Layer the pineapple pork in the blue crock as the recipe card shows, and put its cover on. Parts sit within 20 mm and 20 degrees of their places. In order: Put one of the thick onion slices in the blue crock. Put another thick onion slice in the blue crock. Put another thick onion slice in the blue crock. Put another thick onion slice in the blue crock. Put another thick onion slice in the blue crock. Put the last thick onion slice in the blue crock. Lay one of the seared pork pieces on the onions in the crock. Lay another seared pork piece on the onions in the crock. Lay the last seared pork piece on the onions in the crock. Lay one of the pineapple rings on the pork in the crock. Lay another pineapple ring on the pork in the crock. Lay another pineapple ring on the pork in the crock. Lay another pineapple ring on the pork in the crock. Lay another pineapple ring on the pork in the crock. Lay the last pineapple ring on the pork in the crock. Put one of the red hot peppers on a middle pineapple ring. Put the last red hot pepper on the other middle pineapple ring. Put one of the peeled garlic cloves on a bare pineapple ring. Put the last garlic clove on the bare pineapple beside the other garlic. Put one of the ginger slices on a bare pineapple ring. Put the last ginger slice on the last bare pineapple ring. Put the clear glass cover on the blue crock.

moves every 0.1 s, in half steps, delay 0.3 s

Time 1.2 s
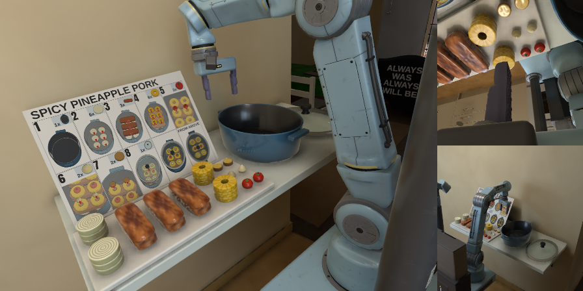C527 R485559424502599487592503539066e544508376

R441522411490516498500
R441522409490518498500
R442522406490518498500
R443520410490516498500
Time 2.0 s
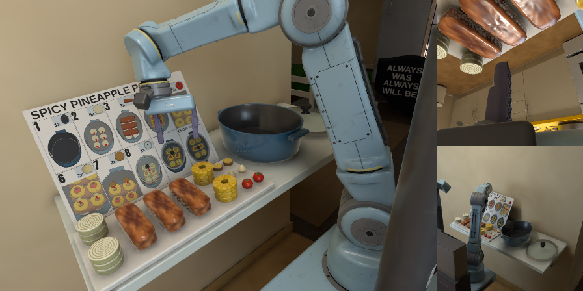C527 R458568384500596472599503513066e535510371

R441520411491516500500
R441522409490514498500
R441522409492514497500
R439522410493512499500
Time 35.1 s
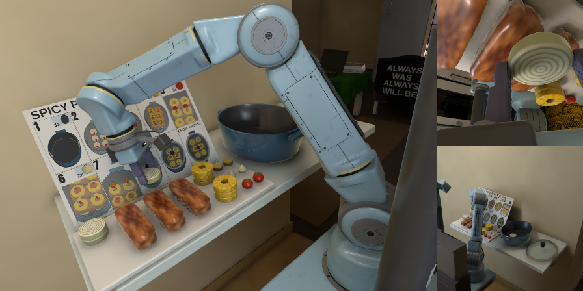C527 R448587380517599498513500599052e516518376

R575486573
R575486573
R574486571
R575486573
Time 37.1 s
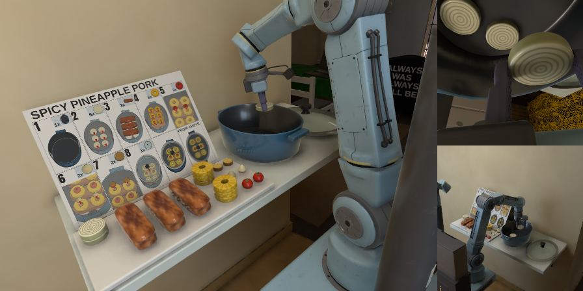C527 R526579451517598498513500599052e553508381

R502560499
R502582499
R502586499
R499580498
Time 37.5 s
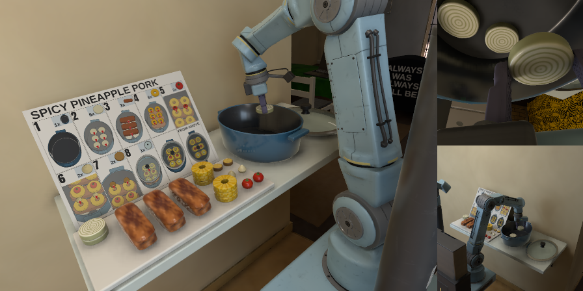C527 R526584450517598498513500599052e552508382

R499566498
R500546500
R500530500
R500514500
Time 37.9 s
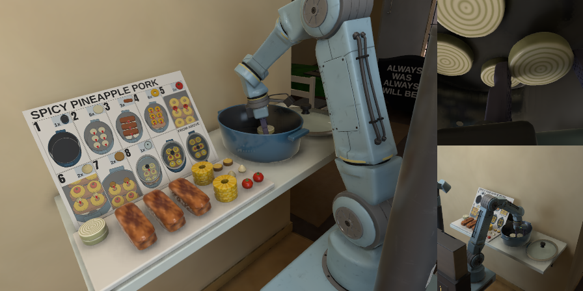C527 R526601450517598498513500599052e550510388

R500504500
hold
hold
R500502500500500500512
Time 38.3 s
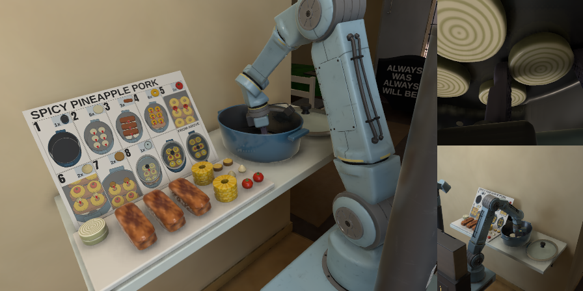C527 R526607450517598498513500599052e548512391

hold
hold
hold
R500484500
R498460496
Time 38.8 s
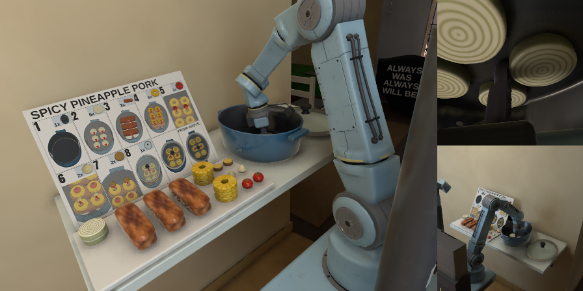C527 R526607450517598498513500599064e548512391

R492436488
R480420476499500503500
R464416462500500504500
R451424448501500506500
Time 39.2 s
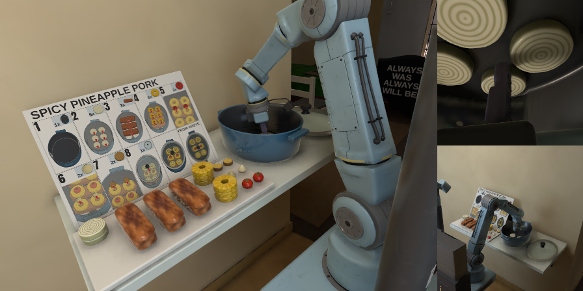C527 R525601450517598498513500599064e549511389

R440438436501500506500
R433452430499500507500
R428470424499500507500
R427488422501500506500
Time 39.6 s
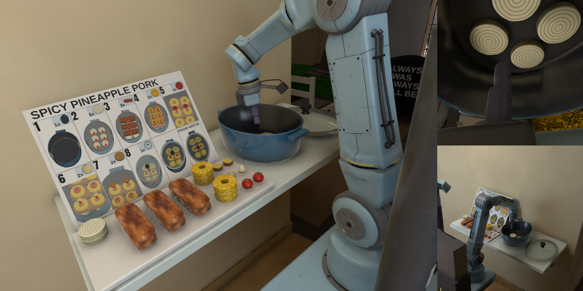C527 R516584441513599499513499599064e552507378

R425498418502500508500
R424506421500500509500
R424510421500500509500
R424512421500500509500
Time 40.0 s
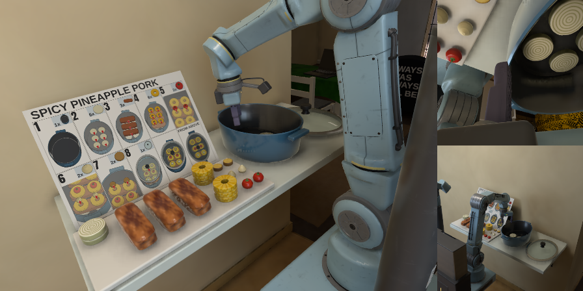C527 R500578424508600499513499599064e553506371

R423512419500500509500
R424510421500500509500
R424510421500500509500
R426510420502500508500
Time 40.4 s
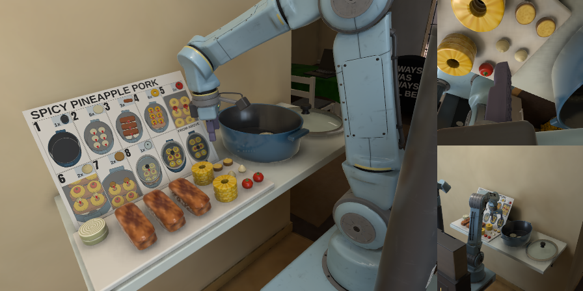C527 R483581407502600500513500599064e551506369

R426510420502500508500
R424510421500500509500
R426510425500500509500
R424510421500500509500
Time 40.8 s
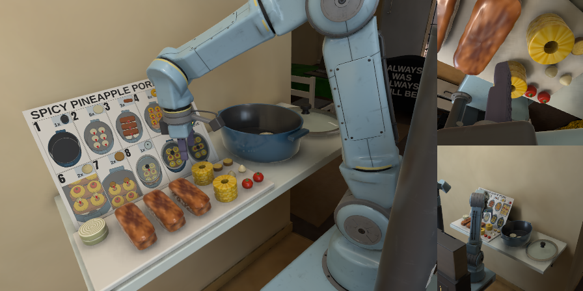C527 R466583390496600501513500599064e544507369

R425510418500500509500
R426510420502500508500
R425510423502500508500
R424510421501500506500
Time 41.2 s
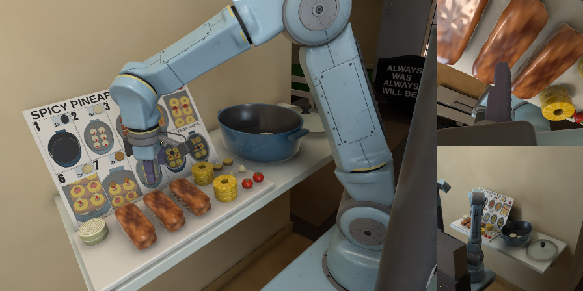C527 R449585373489599501513500599064e534510370

R432510428500500504500
R445508440500500504500
R463506460500500504500
R483502484
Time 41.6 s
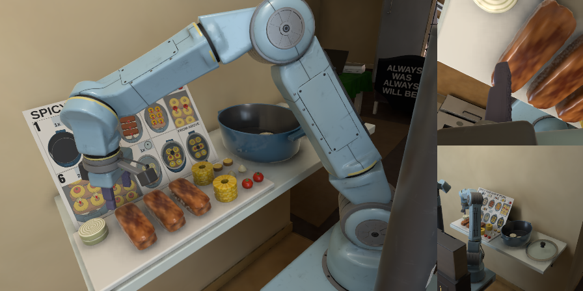C527 R432587356485599502513500599064e519516368

hold
hold
hold
R482518504
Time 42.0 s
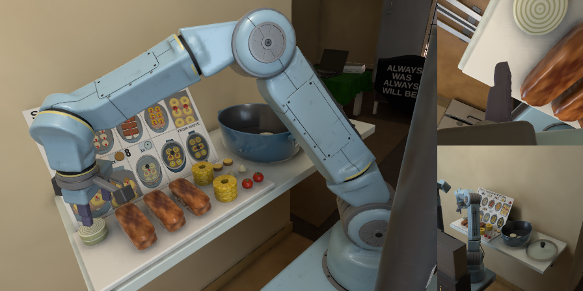C527 R425588349483598503513500599064e511520365

R464536508
R460550510
R470550508
R483542506
R495532503
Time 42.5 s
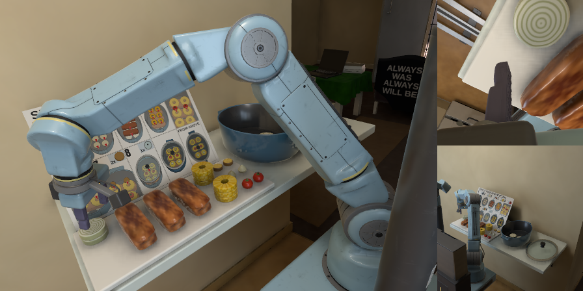C527 R421592351483598502513500599064e507522366

hold
R500504500
hold
hold
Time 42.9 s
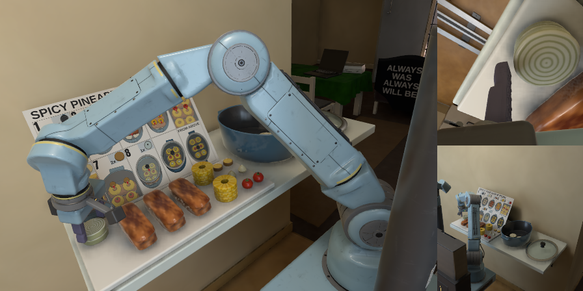C527 R417601352483598502513500599064e502526367

R500500500500500500485
hold
hold
hold
hold
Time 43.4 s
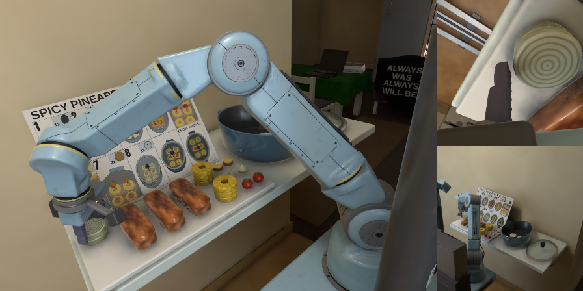C527 R417602352483598503513500599061e501527367

hold
R501490502
R502470504
R513454518e523484516
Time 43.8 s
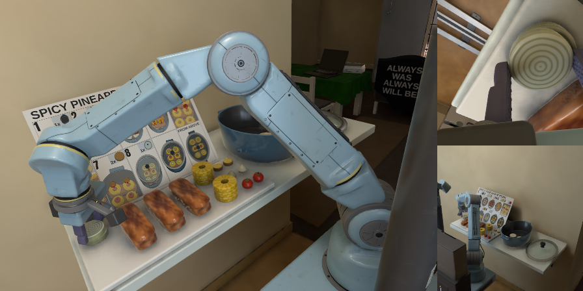C527 R417602352483598503513500599052e501527367

R534450543e543472526
R552454566e561462526
R560464573
R562476579
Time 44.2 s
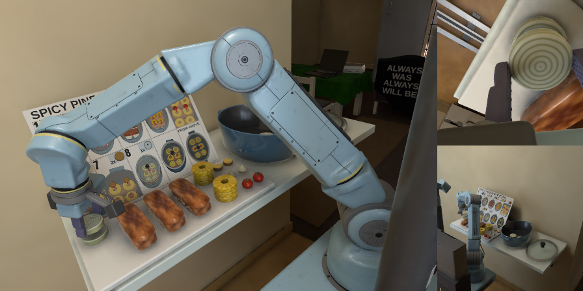C527 R418596353483598503513500599052e504525368

R564478582
R563478581
R563480581
R563480581
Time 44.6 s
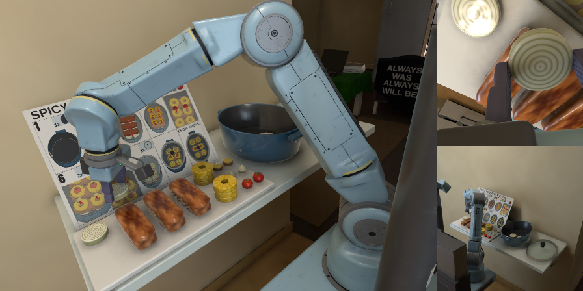C527 R431588369483598502513500599052e519517373

R563480581
R563480581
R564480582
R564478582
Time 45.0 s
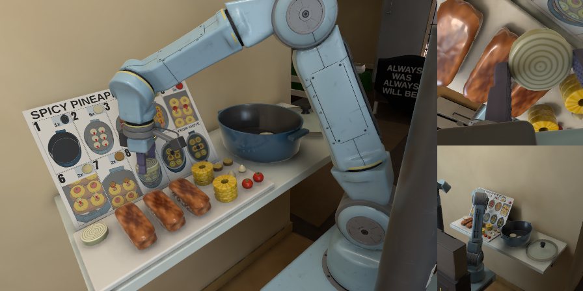C527 R446584387483598502513500599052e533511375

R564478582
R561482581
R565486584
R564490582
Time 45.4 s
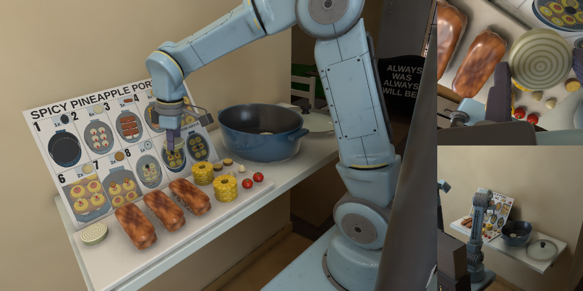C527 R461579404483598502513500599052e543508374

R564496582
R564502582
R564506582500500500500
R565510584
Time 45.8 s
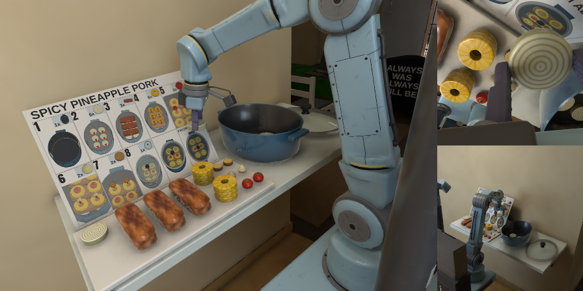C527 R475576422483598503513500599052e549507374

R565514584
R558512574500500500500
R551510564
R533506542
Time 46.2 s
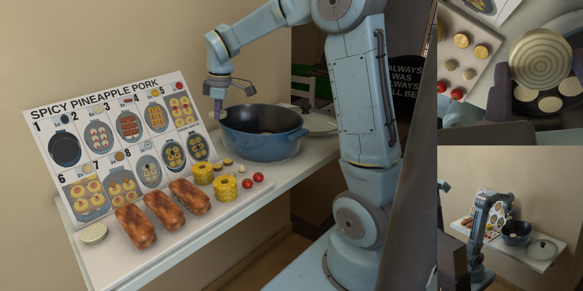C527 R490577440483598502513500599052e551508379

R513502518
hold
hold
hold
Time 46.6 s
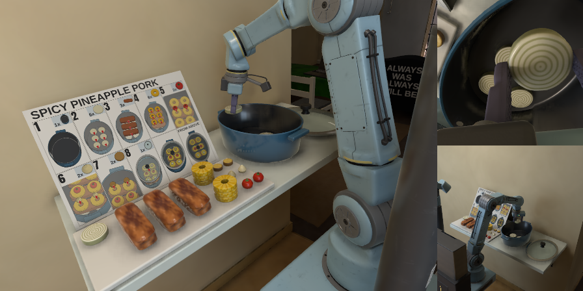C527 R501579453483598502513500599052e552509385

R500528500
R500560500
R500582500
R499586498
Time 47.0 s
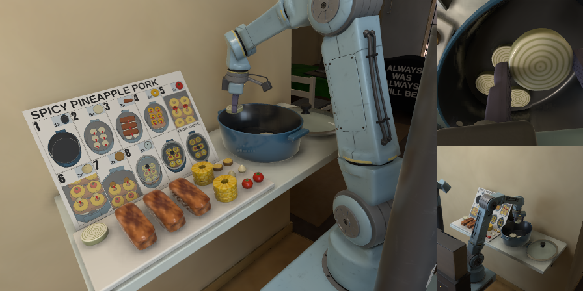C527 R502580453483598503513500599052e552509385

R500582500
R500566500
R502548499
R500530500
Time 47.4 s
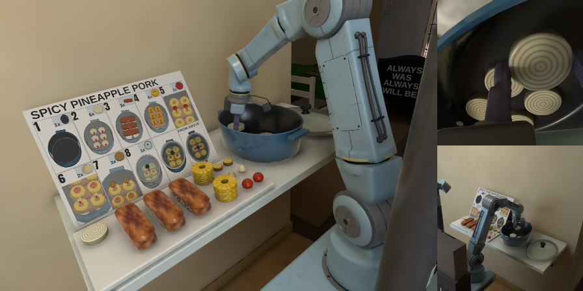C527 R501598453483599502513500599052e550511390

R500516500
hold
hold
R502502499500500500512
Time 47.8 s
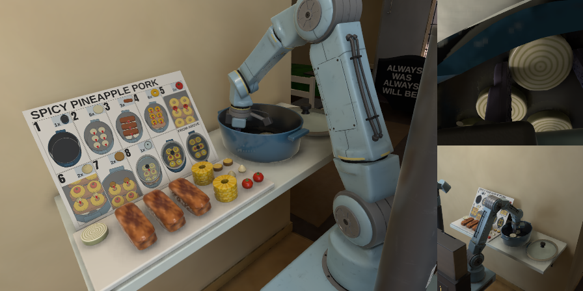C527 R501607453483598502513500599052e548513395

hold
hold
R500500500
hold
hold
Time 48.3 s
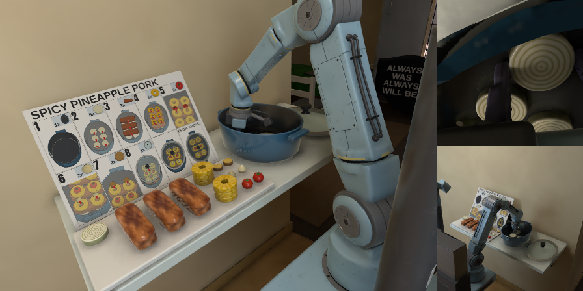C527 R502607453483598503513499599059e548513395

R499486498
R500464496
R500436496500504500500
R499412498498512501500
R492402493500518500500
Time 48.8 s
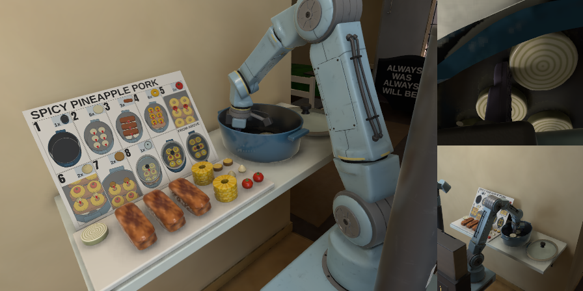C527 R502606453483598503513500599064e549513394

R482404480499524498500
R466424461499526498500
R447452441500528500500
R434482427500528500500
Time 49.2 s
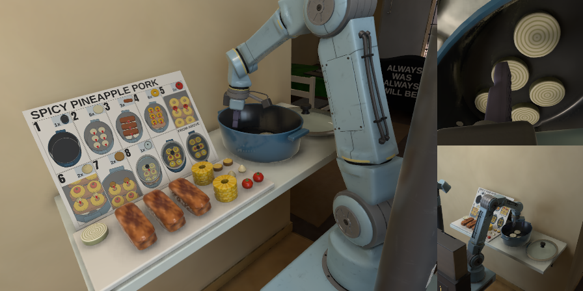C527 R501588452483598504521500598064e551509386

R431502422500530500500
R431512422500532500500
R431512422500534500500
R432512424500534500500
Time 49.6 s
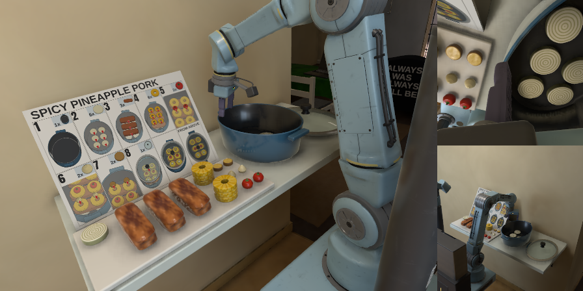C527 R490577441484598507541500591064e551507377

R431514420500534500500
R432514424500536500500
R431514422498536501500
R431512422498536501500
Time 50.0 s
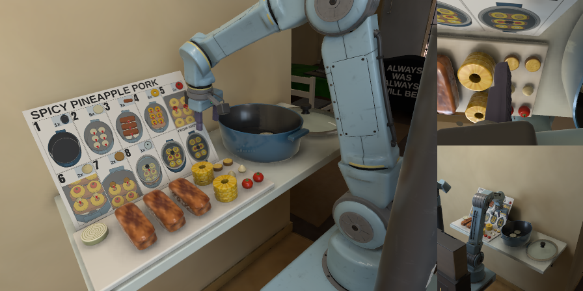C527 R474579424486598511562500578064e547507374

R431512422500536500500
R431514422500536500500
R432514424500536500500
R432512424500534500500
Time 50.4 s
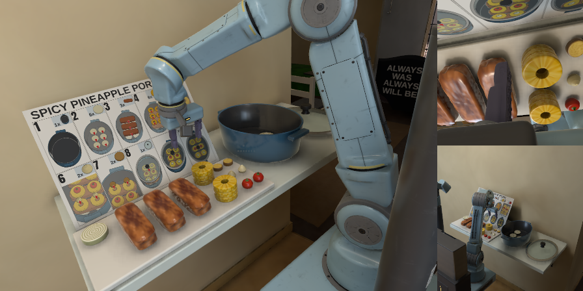C527 R459582407490598514581500559064e538509374

R433512421500534500500
R434514423500532500500
R431514422500532500500
R431514422500530500500e427542477
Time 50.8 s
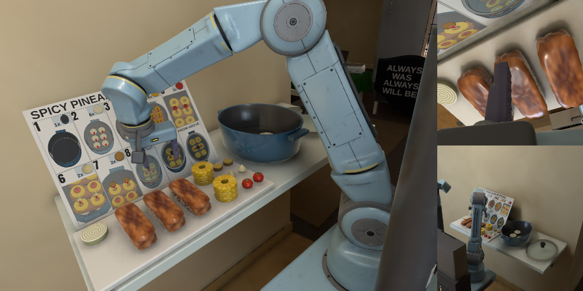C527 R443585390494598517594500535064e524514372

R431512422498528501500
R431514422498528501500
R431514420501526502500
R436512427501522502500
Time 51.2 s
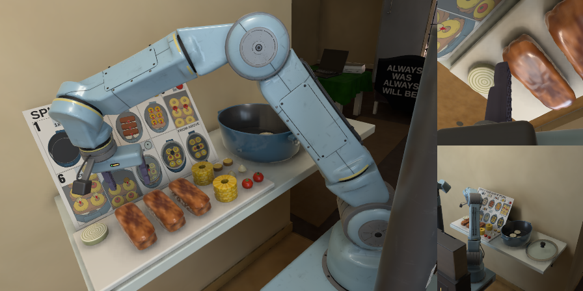C527 R428588374499598518599499512064e508522368

R449510440500516500500
R467508463500510500500
R485504483
hold
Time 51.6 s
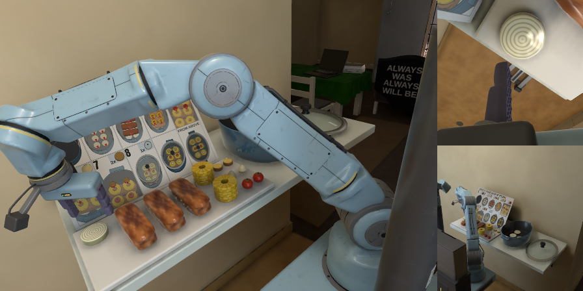C527 R413591357501598517600500492064e492534359

hold
hold
R503518521
R507538539
